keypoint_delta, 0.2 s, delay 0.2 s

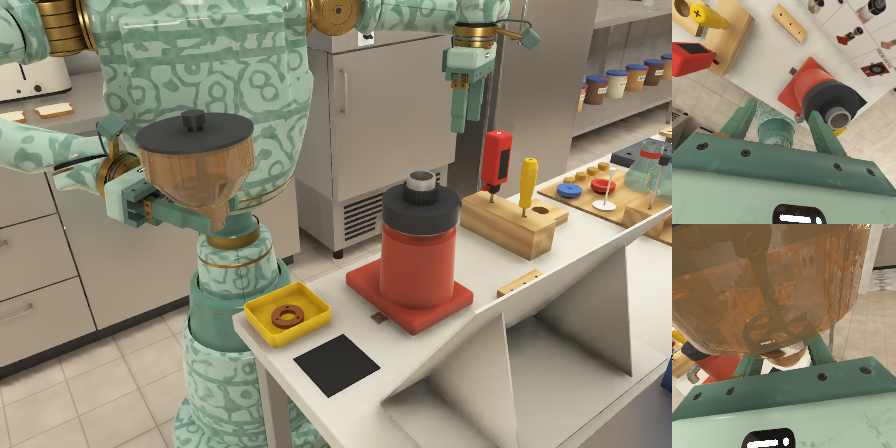R -159 294 570, 91 18 -38, -39 0 -92, 52. L 212 283 864, -2 100 -4, -51 -4 -86, 72. Base. Camera 1374, -2 49 87, 100 3 0

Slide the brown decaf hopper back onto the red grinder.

R565498534498500520520501534 L555494558560501491447498516 B500500500
